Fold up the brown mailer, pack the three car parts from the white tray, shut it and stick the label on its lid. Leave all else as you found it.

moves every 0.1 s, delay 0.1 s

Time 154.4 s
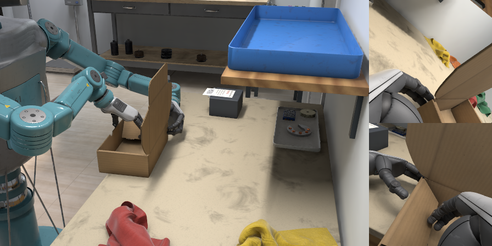C526 R454642534499592539594514470071t515504624i521590626m504590625e411601452 L478640542441504419421478557070t513495625i521410626m504410625e423626626

R502505510503500510500 L493503498499491488500t501501500
R503503512502499507500 L495502497500494495500t500501500
R504502513501498503500 L496501495500497499500
R505500513500497499500t502503501 L496501493i501501499
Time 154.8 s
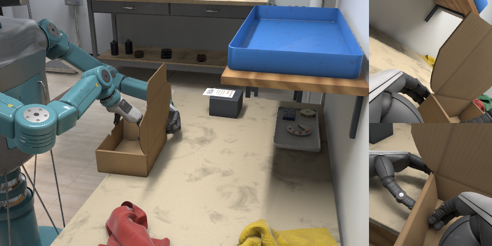C526 R454644538486590542592528471073t514503624i520591625m504590625e412602456 L476642542451514414413497549072t516497625i521410626m504410625e416630630

R505501515500497497500i503499500 L495502491t500498500
R506500516501496497500 L493502489500499500500
R505500516502496499500t503505500i507501500 L493502487
R503502511504497505500 Lt501494501i499500501
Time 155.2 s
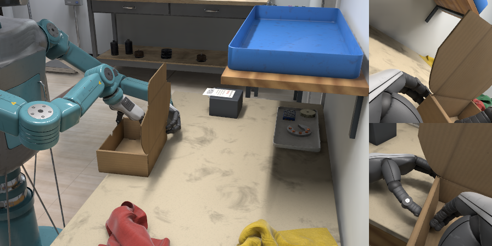C526 R455644541487591540592526472073t514501624i515588625m503590625e413602460 L476641542452514414413497549075t514500624i522410625m504410625e416630630

R500504506505498508500t503506501i507501501e500500504 Lt502493501
R500504506504497506500t503506501i508501501 Li499501501
R500502506t503507501i509499501 Lt503491501
Rt503508501i509498501 Li500502500
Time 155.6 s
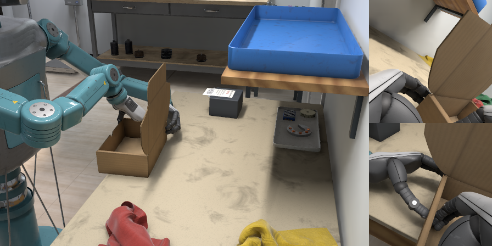C526 R455644542480588543590534473075t514501624i516591625m504590625e413601461 L476641541451514414413497549076t513500624i521409626m504410625e416629629

Ri509497501 Lt503490501
R504501505502498500500t502509501i510497501 L498503489t503489501
R512502501502499500500t502509501i510496501 L506503484500499501500t504488501
R520502497502499500500t502510501 L513503480500500501500t504487501i501502500
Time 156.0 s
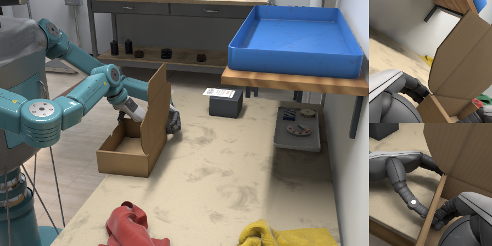C526 R456644542480588543590534472074t516501624i518592625m504590625e413601461 L477641540451514414413497549076t514500624i521410625m504410625e417630629

R523501495502499500500i510495501 L517503477500500500500e517498478
R523501495503499500500t501511501i510495502 L517503476500500500500t504486501i500503500
R523501495503499500500i511495502 L517502476501500500500t504485501i500503500
R521501496502499499500t500512501i511494501 L516502478501500500500t504484501
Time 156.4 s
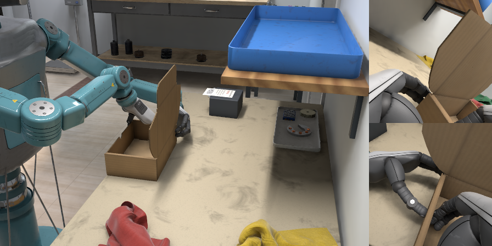C526 R465644537481588544589534469074t516501624i519591625m504590625e414600461 L485641536447513416415498553076t514500624i521410625m504410625e425628620

R514501497502499499500 L514502481501500500500m499502500
R505501498503499499500t500512501i510493500 L512503486500500501500t505484501i500504501m499502501
R495500498502499499500t499511500 L511502493t505483501
R487500497501499498500t498509500i507489501 L509501499501498500500t504482501
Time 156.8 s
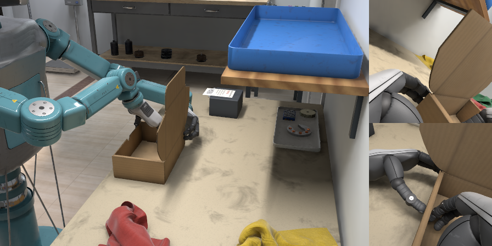C526 R469645534483588544587534465070t517507625i525594625m504590625e414600461 L492642532444513418417497556074t516499624i522410626m504410626e432624609

R482499497501499497500i505489501 L507500501501498500500
R484499496500498497500t499495500i502491500e495500485 Lm501499500
R491500497t499491500i499495500 Lt500494499i499501499m501499499
Ri498499500 Lt499499499i499500499
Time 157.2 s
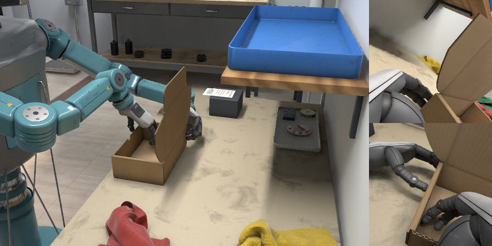C526 R463644532486589544589531465061t515511625i530583626m504590625e412601455 L494642532445514418417497555057t519484625i521413626m504411626e434622606

R500500500i497502500 Lt498503500i500498500
Rt500498500i495505500 L501501500500500500500t498509500
Ri495506500 Lt498511500
Ri495505500 Lt498509500i500499500
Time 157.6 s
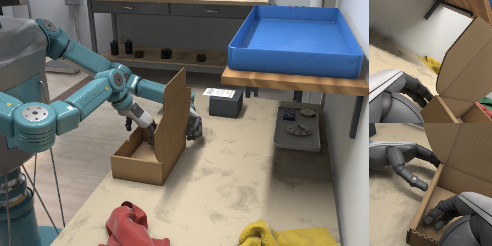C526 R463644532486589544589531466068t515505625i526586626m504590625e412601455 L494642532445514417416497555063t517488625i521411626m504410625e433622606

hold
R501497500499500499500 Lt499503500
R502490500496498498500
R504480502493496497500
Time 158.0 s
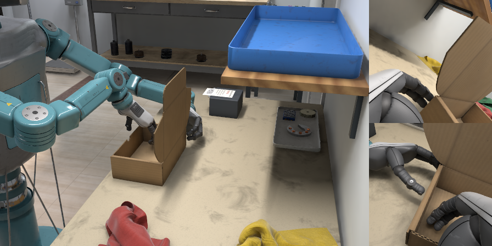C526 R463643532487589543589530466070t515504625i522589626m504590625e412601455 L494642532445514417416497555070t515495625i521410626m504410625e434622606

R505472502489495495500
R507469502487495495500
R509473504488495495500
R511481505492496497500
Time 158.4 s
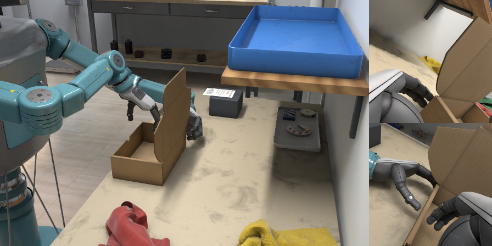C526 R466632532490596528593518469071t515504625i522590626m504590625e415592459 L494642532445514417416497555071t515496625i521410626m504410625e434622606

R513493507496498498500
R512500507 L500500500
hold
R502501501
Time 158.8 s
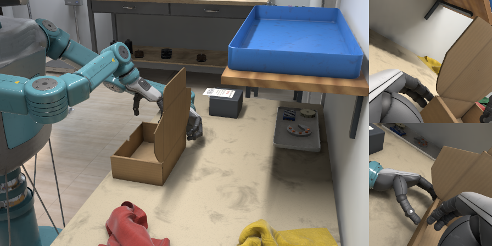C526 R471629534492597522594514470071t515504625i522590626m504590625e417588466 L494642532445514417416497555071t515496625i521410626m504410625e434622606

hold
hold
R500506500 L500500498500501500500
R500512500 L499500496500502500500
R500514500e499505499 L498500497
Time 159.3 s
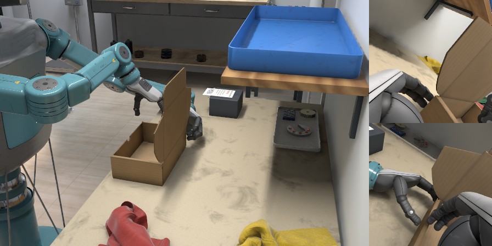C526 R471630535492597522594514470071t515504625i522590626m504590625e417588466 L494642532445514418417497555071t515496625i521410626m504410625e434622606

R500514500e499504499 L497500500
R499518500i499501500 L497501501
R499522500i499502500 L499502501
R499522500i499503500
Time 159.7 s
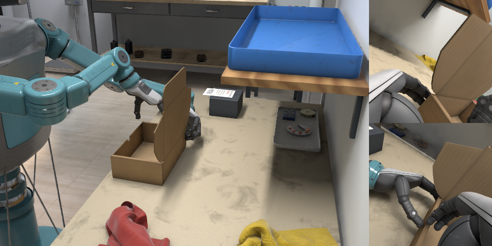C526 R471632535496597522595511470070t515504625i521588626m504590625e417589466 L492642531444514418417497556071t515496625i521410626m504410625e433622606

Ri500504500 L501501500i500501500
Ri500505500 Li500502500
hold
R498518499i500506500 L502501500t500504500i500498500m500497501
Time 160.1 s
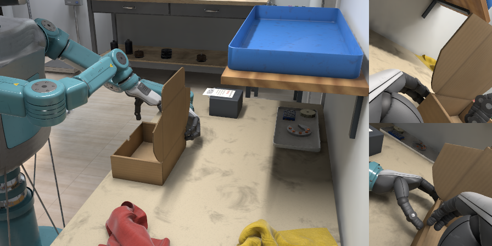C526 R472633535498597522595508470069t515504625i521587625m504590625e417590465 L492642532444514418417497556072t515496625i521409626m504409625e433622606

R498507498i500507500 L506501502t500510500i500491500m499490501
R497494494 L510501505500499501500t500514499i500485499m499484500
R492484483 L511499511500495501500t500511498m500488499
R486476472i500501501 L507498518501490500500i500495499m500495499
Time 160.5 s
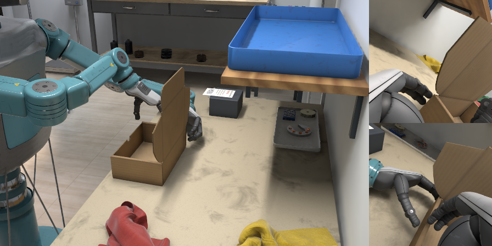C526 R471632534495598522595512470072t515504625i521592625m504590625e417589465 L494642533444513418417497556091t515506625i521400625m504400626e434622605

R479477461500498501500i500497501e489489459 L500497524502487499500
R477483454499496499500e482491449 L496495526504485496500
R478490450498492497500i500497500e476496447 L487490524508484491500
R479496449497489494500e470500447 L478486520512485487500e471488561
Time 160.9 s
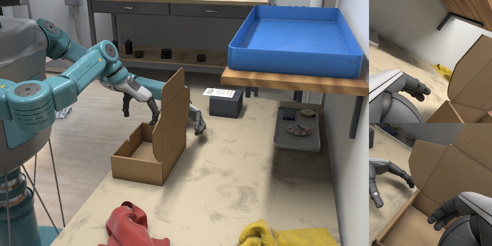C526 R463623519494597522595512473071t515504625i521591626m504590625e413585448 L496641541460518410408497540096t515511623i521395624m504395625e426626620

R479499449496487492500e463502447 L472484517514487485500e476472560
R480499449496486492500e457501449 L472483515515487485500
R483499456497488494500 L476485512513490486500
R486499467497491495500 L482487510509495488500
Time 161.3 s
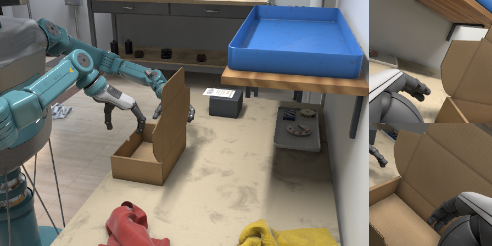C526 R455622497501599516600500490071t515504625i521589626m504590625e398586426 L487636549485542411403510520096t515511623i521395624m504395625e416614645

R490500474498493496500 L487491508508498491500
R491500476498493497500 L489493507510499491500
R488500473498492496500 L492493510516503488500
R485500469497492495500 L495493512522510484500
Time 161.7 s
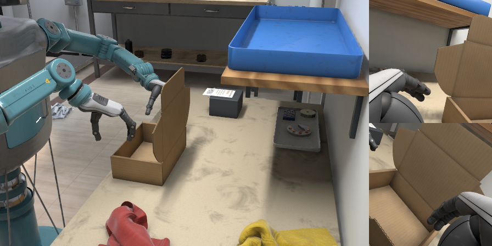C526 R450622484506599513600494502071t515504625i521589626m504590625e384586415 L481632553498556417404522518096t515511623i521395624m504395625e413605653

R485501467497492495500 L498494513527515482500
R485501468498491495500 L498496513529517481500
R485501469498491495500 L498497512529518481500
R485500469498491495500 L498497512529518482500
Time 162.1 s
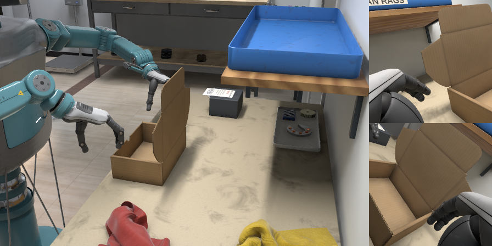C526 R444622470512599511598486515071t515504625i521589626m504590625e366586406 L479631560503582443417534545096t515511623i521395624m504395625e414595655

R485500469498492495500 L498497512529518482500
R485500469498492495500 L497498512529518482500
R484501469497491495500 L497499513530518481500
R485501469497491495500 L497499513529518482500
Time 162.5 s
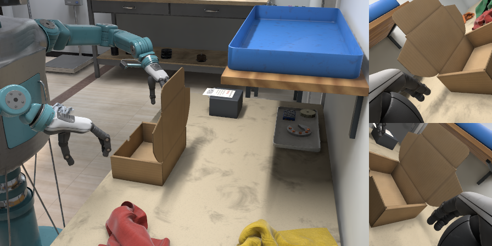C526 R438622457519598510594479528071t515504625i521589626m504590625e348583402 L479630566516597480442526577096t515511623i521395624m504395625e417592655

R490501478 L498499508520512488500
R497500491500498499500 L500500503508505495500
hold
hold
